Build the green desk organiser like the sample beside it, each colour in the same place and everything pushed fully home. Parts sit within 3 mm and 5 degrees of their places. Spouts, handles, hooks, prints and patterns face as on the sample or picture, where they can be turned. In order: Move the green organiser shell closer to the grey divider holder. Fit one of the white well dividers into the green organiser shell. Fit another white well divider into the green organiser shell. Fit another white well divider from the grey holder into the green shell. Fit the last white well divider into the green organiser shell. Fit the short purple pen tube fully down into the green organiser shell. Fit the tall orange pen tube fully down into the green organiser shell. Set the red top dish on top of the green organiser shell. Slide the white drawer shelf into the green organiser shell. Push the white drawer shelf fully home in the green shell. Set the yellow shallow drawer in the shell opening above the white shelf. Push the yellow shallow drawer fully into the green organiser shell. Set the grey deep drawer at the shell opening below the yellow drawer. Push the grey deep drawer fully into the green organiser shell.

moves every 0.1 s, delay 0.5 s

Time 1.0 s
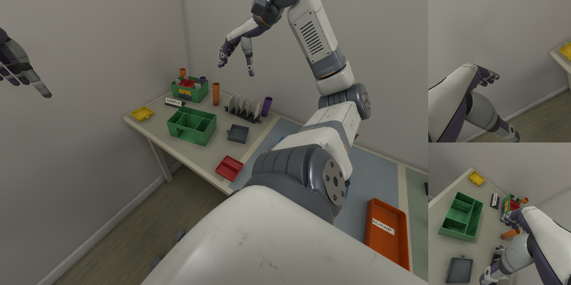C547 R513551383500600500420500560096t515488623i521606624m504606625r487607622l472604602e585560342 L391543337500600500580500440096t515512623i521394624m504394625r487393622l472396602e399531248 E447548

hold
B501500498
B502500492
B505500484
B507500476
B510500468
B512500460
B515501453
B517502446
B519503440
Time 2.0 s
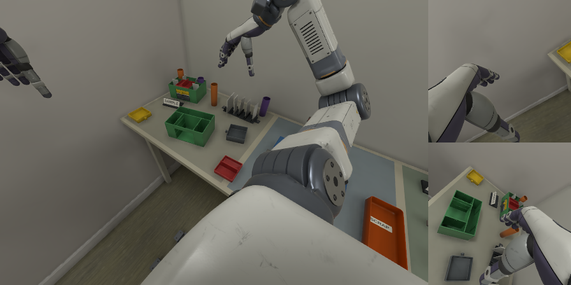C547 R513551383500600500420500560096t515488623i521606624m504606625r487607622l472604602e585560342 L391543337500600500580500440096t515512623i521394624m504394625r487393622l472396602e399531248 E447548

B522504434
B524505430
B525506426
B526508423
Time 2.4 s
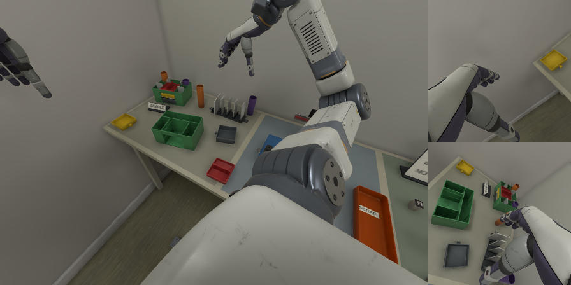C547 R513551383500600500420500560096t515488623i521606624m504606625r487607622l472604602e585560342 L391543337500600500580500440096t515512623i521394624m504394625r487393622l472396602e399531248 E447548

B527511419
B527513416
B527515416
B526517416
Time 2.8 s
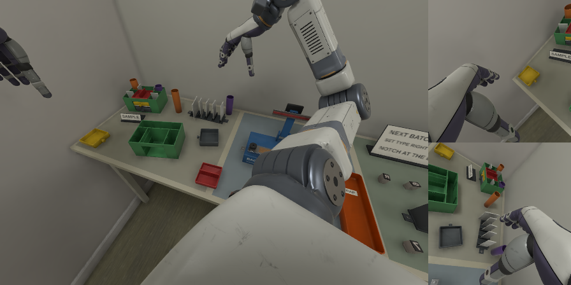C547 R513551383500600500420500560096t515488623i521606624m504606625r487607622l472604602e585560342 L391543337500600500580500440096t515512623i521394624m504394625r487393622l472396602e399531248 E447548

B526518415
B524519416
B522520419
B520521420
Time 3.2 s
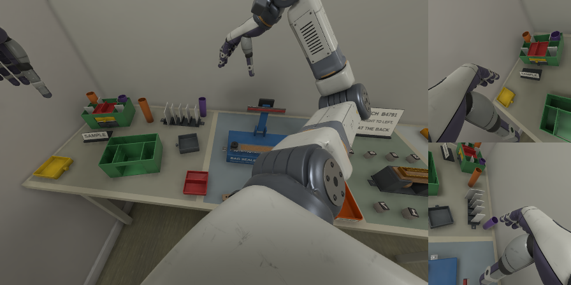C547 R513551383500600500420500560096t515488623i521606624m504606625r487607622l472604602e585560342 L391543337500600500580500440096t515512623i521394624m504394625r487393622l472396602e400531248 E447548

B517521424
B515520429
B513519432
B510517439
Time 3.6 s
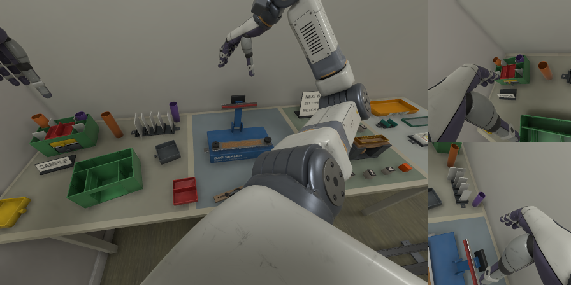C547 R513551383500600500420500560096t515488623i521606624m504606625r487607622l472604602e585560342 L391543337500600500580500440096t515512623i521394624m504394625r487393622l472396602e400531248 E447548

B508516445
B507514451
B505512458
B503510467
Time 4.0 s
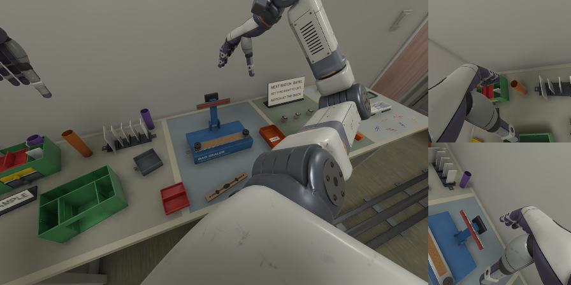C547 R513551383500600500420500560096t515488623i521606624m504606625r487607622l472604602e585560342 L391543337500600500580500440096t515512623i521394624m504394625r487393622l472396602e400531248 E447548

B502506474
B501502481
B500500489
hold
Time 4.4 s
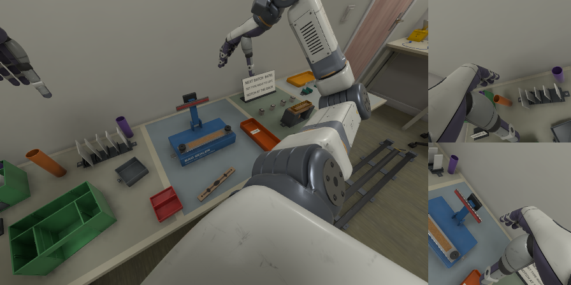C547 R513551383500600500420500560096t515488623i521606624m504606625r487607622l472604602e585560342 L391543337500600500580500440096t515512623i521394624m504394625r487393622l472396602e399531248 E447548

hold
hold
E506500
E525500
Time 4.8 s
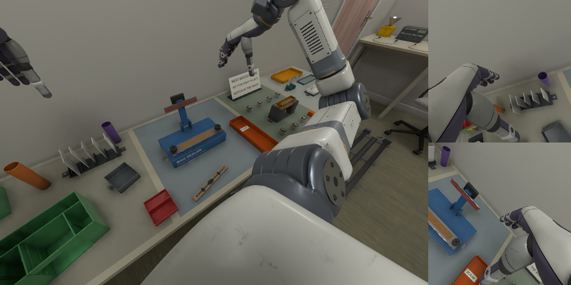C547 R513551383500600500420500560096t515488623i521606624m504606625r487607622l472604602e585560342 L391543337500600500580500440096t515512623i521394624m504394625r487393622l472396602e400531248 E447548

E555501
E590501
E620502
E640502
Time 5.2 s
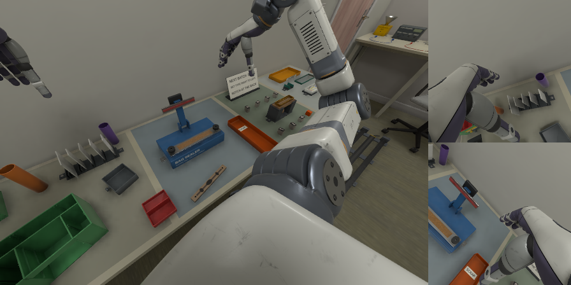C547 R513551383500600500420500560096t515488623i521606624m504606625r487607622l472604602e585560342 L391543337500600500580500440096t515512623i521394624m504394625r487393622l472396602e400531248 E447548

E648502
E645502
E628501
E601501
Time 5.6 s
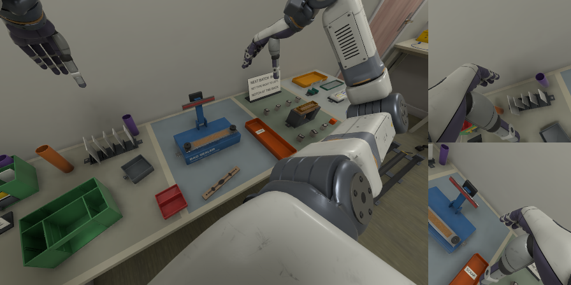C548 R541551377500600500433500574096t515488623i521606624m504606625r487607622l472604602e603560324 L412543355500600500568500426096t515512623i521394624m504394625r487393622l472396602e404531266 E458548

E566501
hold
hold
hold
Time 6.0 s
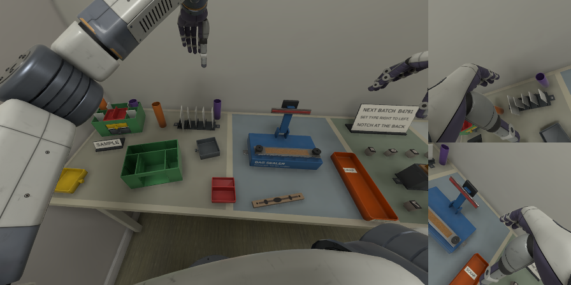C548 R615551327500600500486500599096t515488623i521606624m504606625r487607622l472604602e636560247 L496543381500600500514500401096t515512623i521394624m504394625r487393622l472396602e439531313 E493548

hold
hold
hold
hold
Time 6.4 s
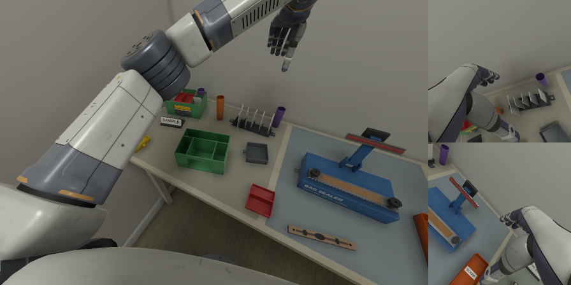C548 R640551280500600500522500598096t515488623i521606624m504606625r487607622l472604602e633560198 L548543372500600500479500402096t515512623i521394624m504394625r487393622l472396602e470531328 E513549

hold
Ri501500500r500487501l500497502
Ri502500500m501500500r500460494l502476507
Rm502500500r502439468l506444494
Ri502500500m502500500r503448451l507438465
Rr502474452l505460454
Rr501494473l502489463
Rl500500487
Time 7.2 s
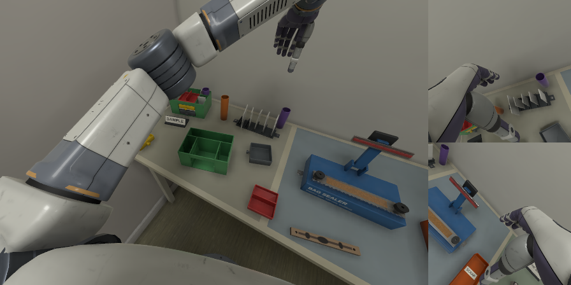C548 R641551277500600500523500597096t515488623i521606624m504606625r487604622l472604602e632560196 L550543371500600500477500403096t515512623i521394624m504394625r487393622l472396602e472531328 E514549

Rl501500497
R493504502503500505500r500500499l501500498 L500496500
R482510505508500512500l500501497 L500490500e501490497
R469519508514500521500 L500480499e501478493
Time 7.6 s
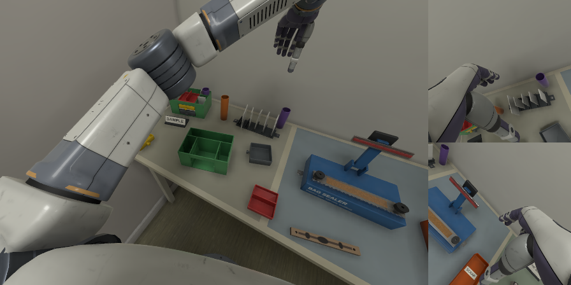C548 R641551277500600500523500597096t515488623i524605624m506606625r490540577l479538576e632560196 L550543371500600500477500403096t515512623i521394624m504394625r487393622l472396602e472531328 E514549

R457525511519500528500 L500471499e502469488
R449528514521499532500 L500466499e505465485
R446528518521498533500 L500466499e507466483
R446526522519495532500 L500472500e507474484
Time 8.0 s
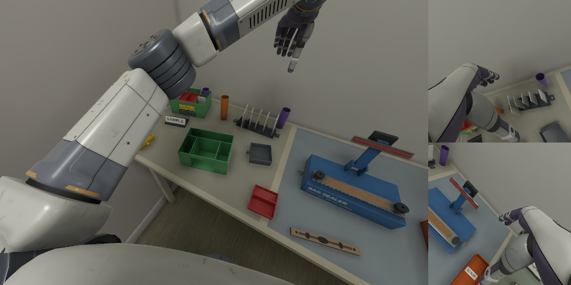C548 R640552278498600501523499597096t515488623i524605624m506606625r490540567l479538562e632561195 L550543371500600500477500403096t515512623i521394624m504394625r487393622l472396602e472530328 E514549

R445525525518493530500 L500480501e506483488
R446521529515491526500 L500491501e503491494
R446518533511488523500 L500497501
R448514535508486518500 L500500501
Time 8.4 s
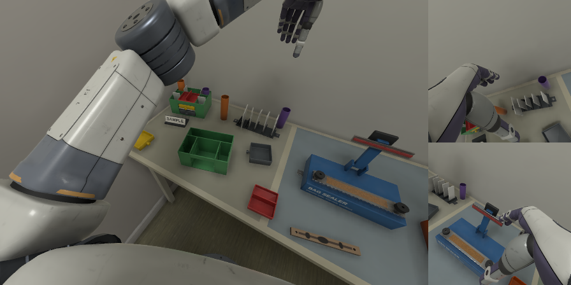C548 R622561283463590524526485596096t515488623i524605624m506606625r490540566l478539560e625573185 L550532371500600500477500403096t515512623i521394624m504394625r487393622l472396602e473519324 E514549

R450511536505486514500
R452509534502486509500
R457507531500487504500
R464505526498489501500
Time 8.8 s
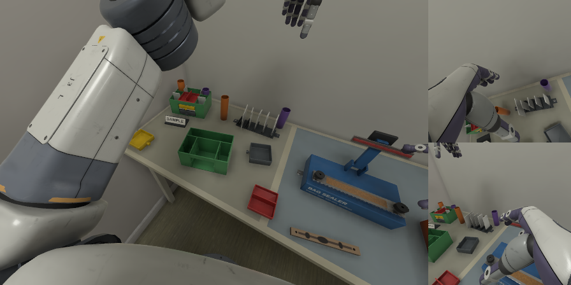C548 R598570294428558537526473593096t515488623i524605624m506606625r490540566l478539560e617586181 L550523371500600500477500403096t515512623i521394624m504394625r487393622l472396602e475511318 E514549

R471504521497492499500
R473504518497493497500
R473504517496493495500e506502538
R471504518495493494500e500512543
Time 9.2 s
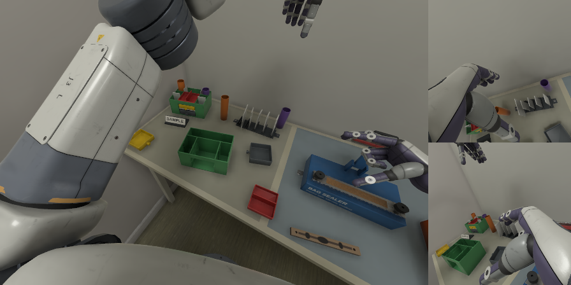C548 R576573307411538524513470595096t515488623i524605624m506606625r490540566l478539560e624587195 L550523371500600500477500403096t515512623i521394624m504394625r487393622l472396602e475511318 E514549

R465504520494493493500e498512550
R460505521493494490500e495508556
R453508521490495486500e491506564
R447510520489497482500e483503573
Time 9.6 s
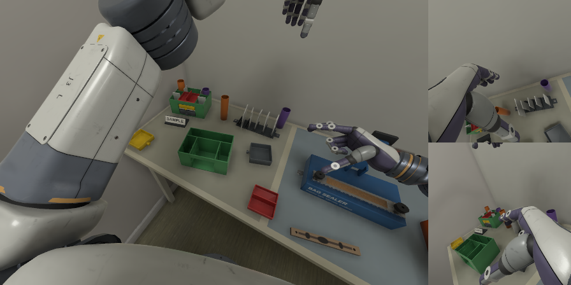C548 R562575316408539510499474597096t515488623i524605624m506606625r490540566l478539560e632579211 L550523371500600500477500403096t515512623i521394624m504394625r487393622l472396602e476511318 E514549

R443514519488500478500
R440517518489504476500
R439520517491509475500
R439522516494514475500
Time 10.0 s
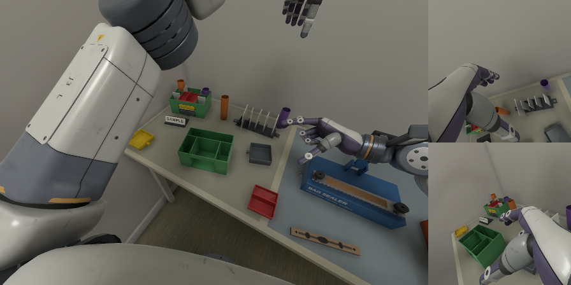C548 R548578323413548496487483598096t515488623i524605624m506606625r490540566l478539560e631584232 L550523371500600500477500403096t515512623i521394624m504394625r487393622l472396602e475511318 E514549

R441524516498518476500
R442526517503521477500
R454522516507520482500
R466517513509516488500
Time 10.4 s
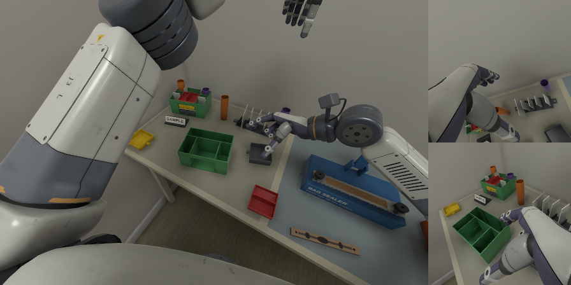C548 R525585330430570485483505598096t515488623i524605624m506606625r490540566l478539560e620584264 L550523371500600500477500403096t515512623i521394624m504394625r487393622l472396602e475511318 E514549

R483510508506509494500
hold
R500500500
R500500499500500500500
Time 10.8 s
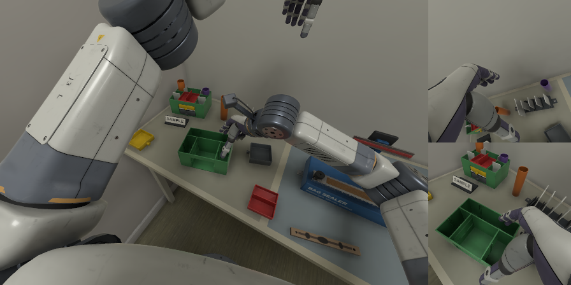C548 R501595338456590495510510599096t515488623i524605624m506606625r490540566l478539560e595580293 L550523371500600500477500403096t515512623i521394624m504394625r487393622l472396602e476511318 E514549

hold
R499501500t500504501i500494501m500495500
R498505501i500492501
R496512502t500504501i500493501m500495500
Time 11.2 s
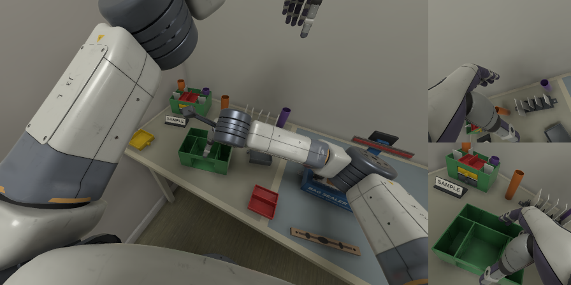C548 R492600342467594509525500597096t515488623i524605624m506606625r490540566l478539560e581579300 L550523371500600500477500403096t515512623i521394624m504394625r487393622l472396602e476511318 E514549

R494518502t500507501i500495500m500495500e497506499
R492522502i500495500m500495500e495507499
R492520502t500505500m500495500
R494515501t500503500i500496500m500499500
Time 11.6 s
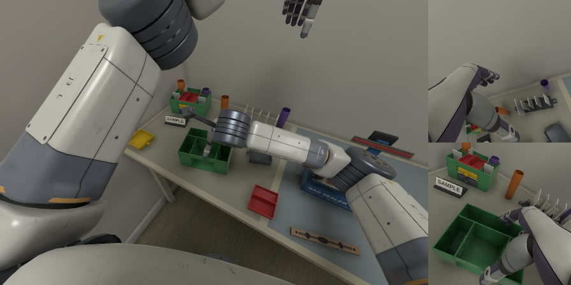C548 R492600342467594509525500597096t515488623i524604625m506605625r490540566l478539560e581579300 L550523371500600500477500403096t515512623i521394624m504394625r487393622l472396602e476511318 E514549

R497510500t500499500i500495500m500499500
Rt500502500i499498500
Rt500511501i499492501m500496500r500500499l501500499
Rt500514502m500495500r500500497l501500498
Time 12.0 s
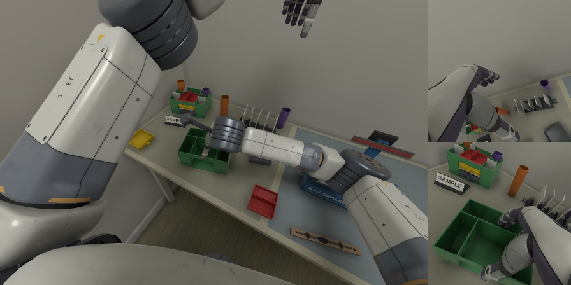C548 R490607342467594509525500597086t515496625i524595626m506598625r490540566l478539560e579582299 L550523371500600500477500403096t515512623i521394624m504394625r487393622l472396602e476511318 E514549

Rt500516502i499492501m500494500l501500497
Ri499490501r500500497
Rt500516501i499489501m500493500r500500497l500500498
Rt500517501i499488501l500501498
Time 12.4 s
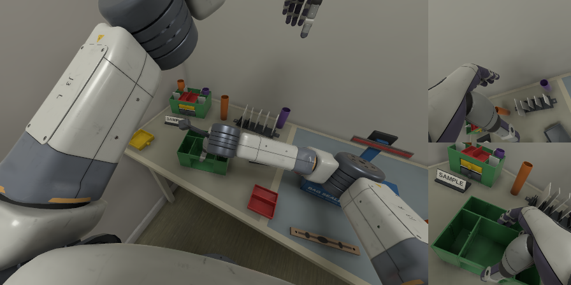C548 R488610343467594509525499597089t515493624i524596625m506598625r490540566l478539560e578584299 L550523371500600500477500403096t515512623i521394624m504394625r487393622l472396602e475511318 E514549

R500500500t500519501m500492500r500501497
R500494500t501520502i499487501l500501498
R501487501
R502481508500505500500t502522502i499486501m500491500r500501498l500501498
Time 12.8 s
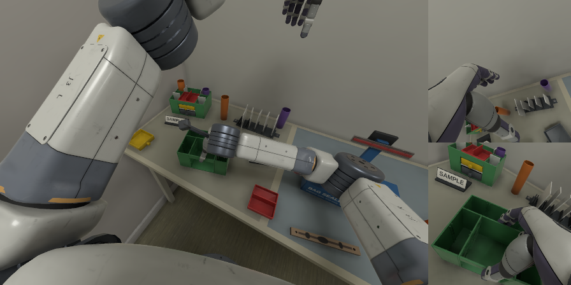C548 R488611343467594509525500597087t515495624i524596625m506597625r490540563l479539557e578584299 L550523371500600500477500403096t515512623i521394624m504394625r487393622l472396602e475511318 E514549

R504480515500511500500t502524501m500490500
R507484525500518500500
R509490534501524500500t501526501i499484501m500489500r500501498l500501499e479491509
R510494539501527500500t501527501m500488500l500501498e475489510
R510496538501527500500e474490509
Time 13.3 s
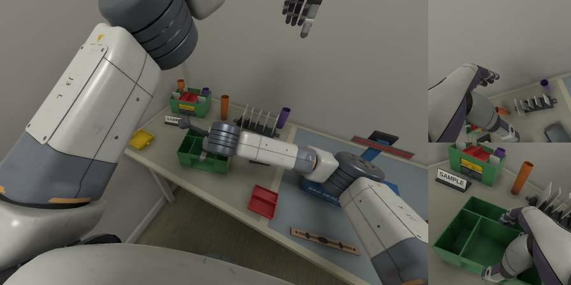C548 R488609343467594508525500597086t515495624i524596625m506597625r490541560l478540554e578583299 L550523371500600500477500403096t515512623i521394624m504394625r487393622l472396602e476511318 E514549

R508502530501522500500r500501499e479490507
R506507522501516500500e486488506
R504512512501509499500e495488504
R502513504e500490503
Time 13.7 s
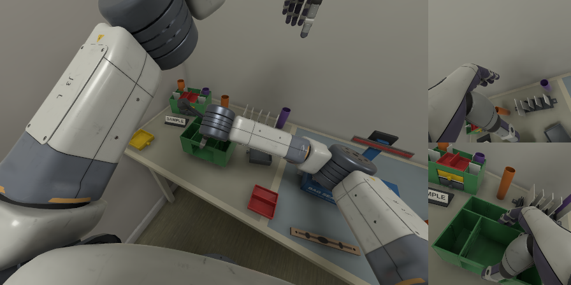C548 R491603353470594516548501588086t515496624i524596625m506597625r490541558l478541553e572580303 L550523371500600500477500403096t515512623i521394624m504394625r487393622l472396602e476511318 E514549

R501509500500500500500e504493501
hold
R500499500500500500500
hold
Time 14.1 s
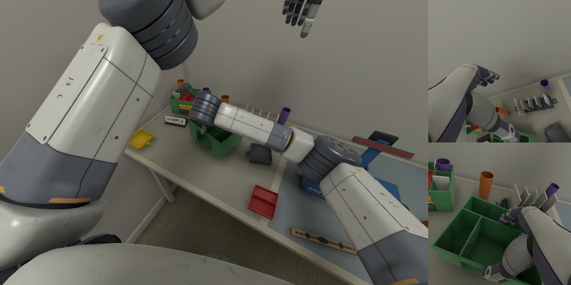C548 R494604366476594525573501569086t515496624i524596625m506596625r490543557l478542551e563575306 L550523371500600500477500403096t515512623i521394624m504394625r487393622l472396602e476511318 E514549

hold
R500501499501500500500
R500504499502500500500e501497501
R500506499e503494501
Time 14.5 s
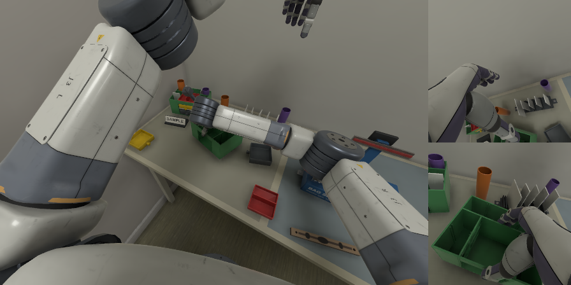C548 R495608368477594526575500566086t515496624i524596625m506596625r490543557l478542551e563572306 L550523371500600500477500403096t515512623i521394624m504394625r487393622l472396602e475511318 E514549

R500505500e502494501
R500503500e500496501
hold
Rt502528501i499483501r499501499
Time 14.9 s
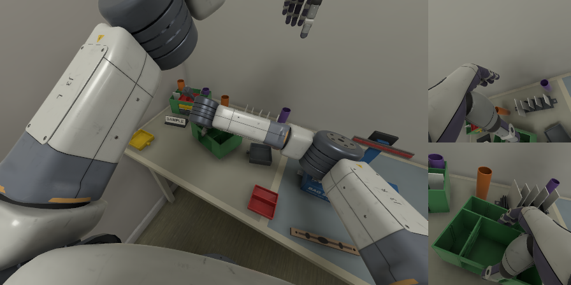C548 R495608368477594526575500566086t515496624i524596625m506596625r490543557l478542551e563573306 L550523371500600500477500403096t515512623i521394624m504394625r487393622l472396602e475511318 E514549

hold
R500500500t502521502i499488502m500491500
Rt500507501i500496501m500497500r500499500e500496501
Rt500499500i500501500m500501500r501499501
